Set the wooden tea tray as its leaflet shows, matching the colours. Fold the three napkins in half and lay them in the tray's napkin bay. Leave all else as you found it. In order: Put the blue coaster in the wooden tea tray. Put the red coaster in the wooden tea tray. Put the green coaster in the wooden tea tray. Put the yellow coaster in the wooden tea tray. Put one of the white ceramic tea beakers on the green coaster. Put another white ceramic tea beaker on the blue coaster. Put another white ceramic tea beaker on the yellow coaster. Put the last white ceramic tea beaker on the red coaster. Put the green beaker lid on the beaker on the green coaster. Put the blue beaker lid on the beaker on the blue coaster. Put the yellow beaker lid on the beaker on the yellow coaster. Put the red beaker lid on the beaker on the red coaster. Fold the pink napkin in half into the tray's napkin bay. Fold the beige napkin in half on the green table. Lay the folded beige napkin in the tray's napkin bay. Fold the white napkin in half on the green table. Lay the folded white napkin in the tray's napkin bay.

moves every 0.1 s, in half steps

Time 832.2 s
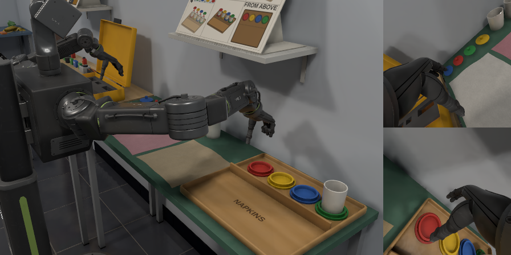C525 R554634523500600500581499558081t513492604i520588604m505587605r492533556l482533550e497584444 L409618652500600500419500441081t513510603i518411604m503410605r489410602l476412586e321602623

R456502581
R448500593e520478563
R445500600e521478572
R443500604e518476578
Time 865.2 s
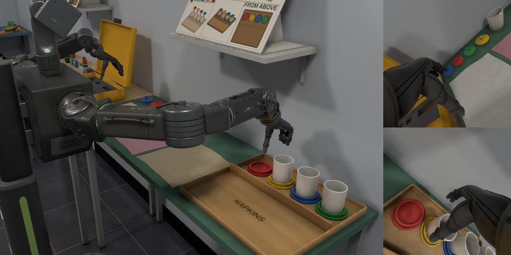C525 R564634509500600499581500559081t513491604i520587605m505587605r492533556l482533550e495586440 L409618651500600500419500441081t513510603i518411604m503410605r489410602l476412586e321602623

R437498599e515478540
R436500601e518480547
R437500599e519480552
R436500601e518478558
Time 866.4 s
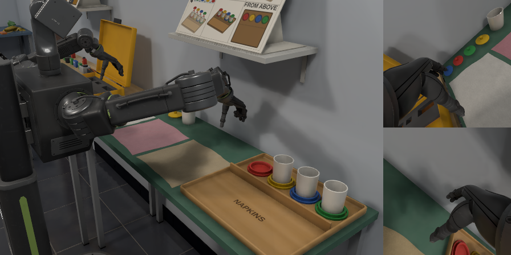C525 R535634558500600499581500559081t513491604i520587605m505587605r492533556l482533550e502576471 L409618652500600500419500441081t513510603i518411604m503410605r489410602l476412586e321602623

R437500599
R437500599
R437500599
R437500599
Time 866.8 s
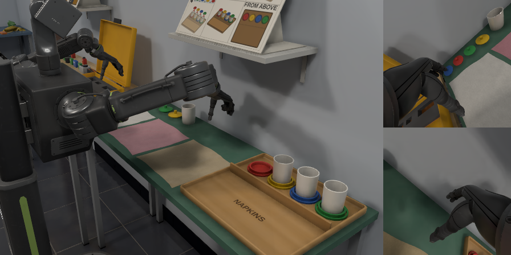C525 R525635574500600499581500559081t513491604i520587605m505587605r492533556l482533550e501574486 L409618652500600500419500441081t513510603i518411604m503410605r489410602l476412586e321602623

R436500601e477500601
R437500599e471500601
R437498599e466504601
R435498598e461508599
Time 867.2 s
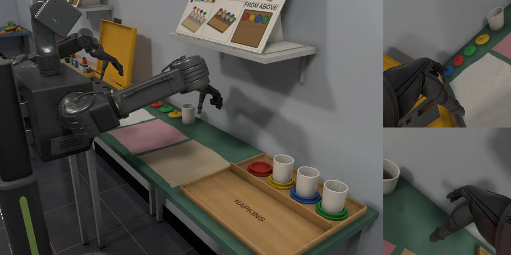C525 R515635591500600499581501559081t513491604i520587605m505587605r492533556l482533550e497575502 L408619652500600500419500441081t513510603i518411604m503410605r489410602l476412586e321602623

R437500599e455510598
R437500599
R437498599
R438498595
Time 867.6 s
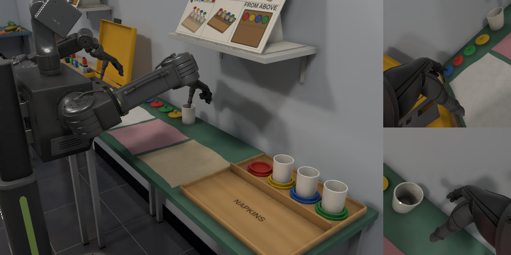C525 R505635607500600499581501559081t513491604i520587605m505587605r492533556l482533550e489577518 L409618652500600500419500441081t513510603i518411604m503410605r489410602l476412586e321602623

R441500590e442542586
R449504576e450550570
R462510557503500499500e460552557
R477518533e476546535
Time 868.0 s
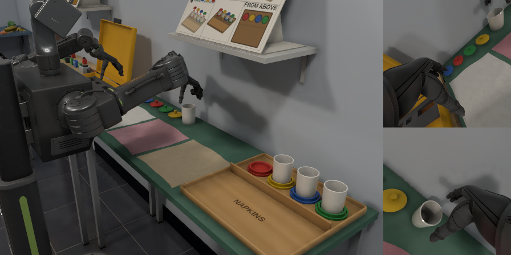C525 R496635620500600499581501559081t513491604i520587605m505587605r492533556l482533550e481583530 L408619652500600500419500441081t513510603i518411604m503410605r489410602l476412586e321602623

R489522515e489538519
R497518503
hold
R499504497
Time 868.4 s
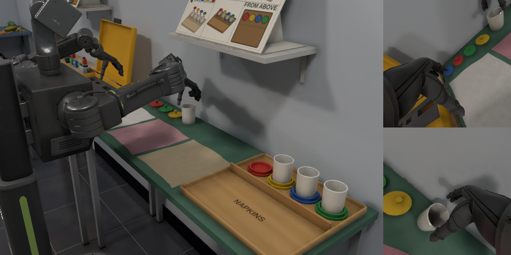C525 R495638623500600500581500559081t513491604i520587605m505587605r492533556l482533550e480588532 L409618652500600500419500441081t513510603i518411604m503410605r489410602l476412586e321602623

hold
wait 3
R502498496
R502498495
hold
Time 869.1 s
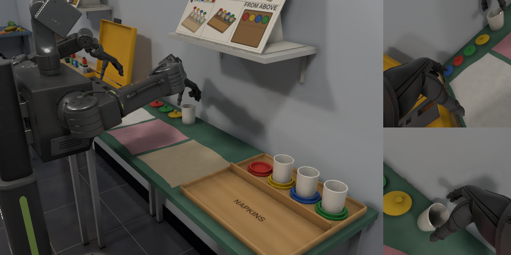C525 R495639623500600500581500559081t513491604i520587605m505587605r492533556l482533550e480588532 L408618652500600500419500441081t513510603i518411604m503410605r489410602l476412586e321602623

hold
hold
hold
R499506497t500501501i500499501m500499500
R499512497e499516502
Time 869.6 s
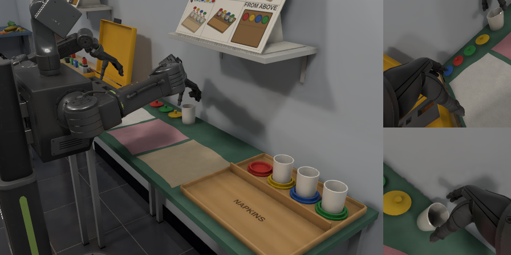C525 R495639622500600500581500559081t513491604i520587605m505587605r492533556l482533550e480588532 L408618652500600500419500441081t513510603i518411604m503410605r489410602l476412586e321602623

R497522497e500524504
R497526497e501530503
R496530498e499536506
R498530499e498532505
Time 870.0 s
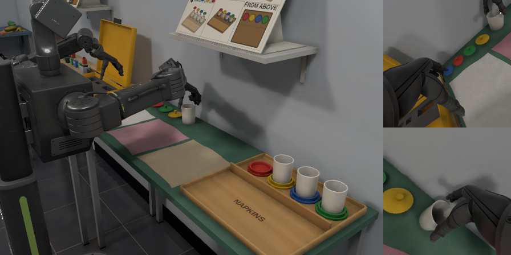C525 R495643623500600500581500559080t513492604i520584606m505586605r492533556l482533550e481592532 L409618652500600500419500441081t513510603i518411604m503410605r489410602l476412586e321602623

R498528499e498534505
R499526497
R499516497
hold
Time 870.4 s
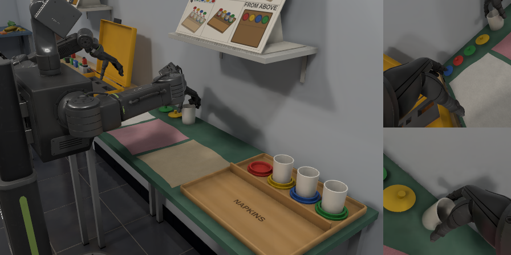C525 R495647623500600500581500559080t513492604i520584606m505586605r492533556l482533550e481596533 L409619652500600500419500441081t513510603i518411604m503410605r489410602l476412586e321602623

hold
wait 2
Rt500504501i500498500m500495500
Ri500498500
Ri500499499m500495500
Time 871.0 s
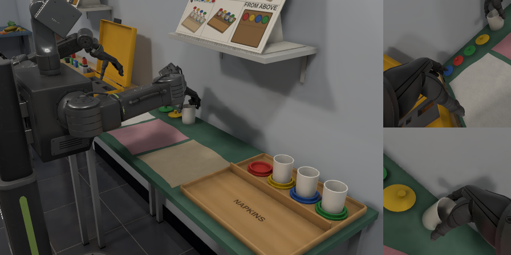C525 R495648623500600500581500559074t513495605i519581607m505583605r492533556l482533550e481597533 L409618652500600500419500441081t513510603i518411604m503410605r489410602l476412586e321602623

Ri501506498m500495500
Rt500496499m500495500
Rm500495500
Rm500495500
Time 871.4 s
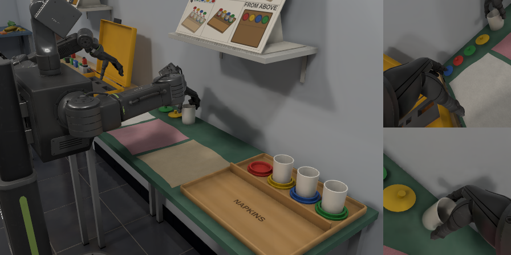C525 R495648623500600500581500559073t513495605i520583606m505578605r492533556l482533550e481596533 L409618652500600500419500441081t513510603i518411604m503410605r489410602l476412586e321602623

Rm500495500
Ri500504499m500495500
Rt500506501i500503499m500499500
Rt500512502i500499500m500497499r500500498l500500499
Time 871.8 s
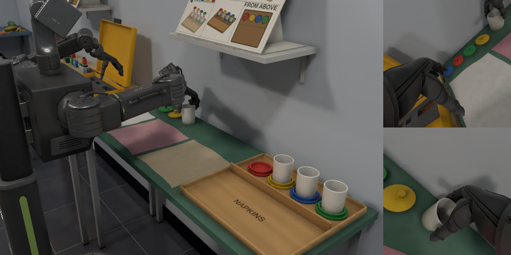C525 R495648623500600500581500559075t513492604i520585606m505573605r492533556l482533550e481596533 L409618652500600500419500441081t513510603i518411604m503410605r489410602l476412586e321602623

Rt500517502i500495501m500495499r500500497l501500498
Rt500515502i500494502m500494499
Rt500512500i500494501m500492499r500500497l501500498
Rm500491499l501500498
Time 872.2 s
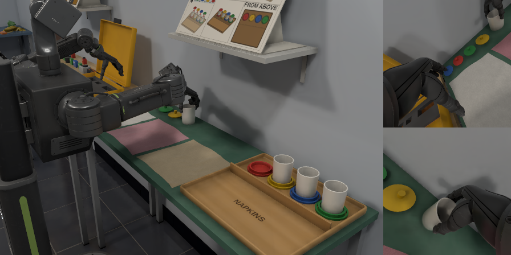C525 R495648623500600500581500559059t513505606i520579607m505573605r492533553l482533548e481596533 L409618652500600500419500441081t513510603i518411604m503410605r489410602l476412586e321602623

Rt500508500m500490499r500500498
Ri500498500r500500498l500500498
Rt499509500m500489499r500500498l500500498
Rr500500498
hold
Rm500490498r500501498l500501498
R499492497
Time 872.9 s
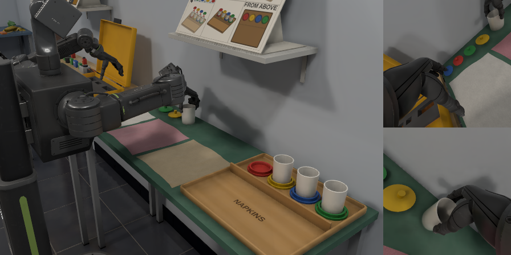C525 R495648623500600500581500559056t513505606i520576607m505572605r492533549l482533545e481597533 L409618652500600500419500441081t513510603i518411604m503410605r489410602l476412586e321602623

R499484497
R499470497
R500460496502502501500
R501454494r500501499l500501499
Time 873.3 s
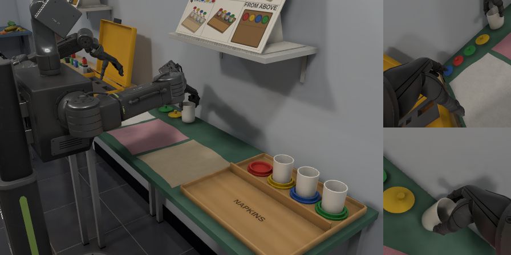C525 R495644623500600500581500559057t513505606i520576607m505572605r492534548l482534543e481595532 L409619652500600500419500441081t513510603i518411604m503410605r489410602l476412586e321602623

R501454492
R505460485
R511468474
R523478458r499501500e531480464
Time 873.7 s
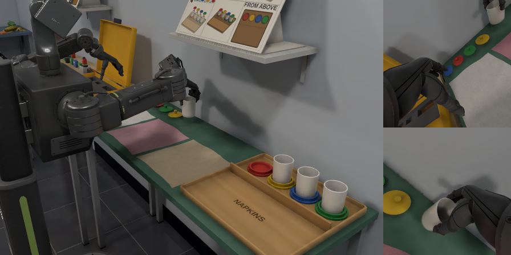C525 R496638621500600500581500558057t513505606i520576607m505572605r492535547l482535542e483592530 L408619652500600500419500441081t513510603i518411604m503410605r489410602l476412586e321602623

R534486438e543470447
R545492423e551472433
R549496412499500502500e555478419
R552498407
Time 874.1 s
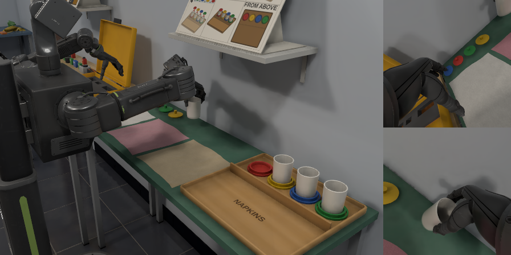C525 R501637613500600501581499558057t513505606i520575607m505572605r491536547l482535542e491588520 L409618652500600500419500441081t513510603i518411604m503410605r489410602l476412586e321602623

R553498405
R553498403
R553498403
R553498403e534496412
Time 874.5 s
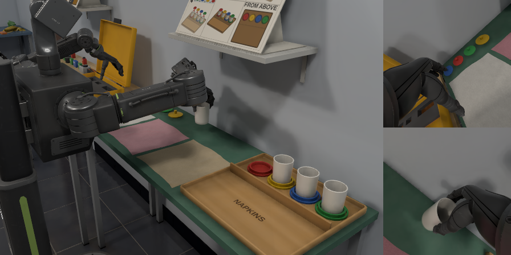C525 R511637596500600501581500558057t513505606i520575607m505572605r491536547l482535542e499587506 L409618652500600500419500441081t513510603i518411604m503410605r489410602l476412586e321602623

R553498405
R553498405
R553498405
R554498406
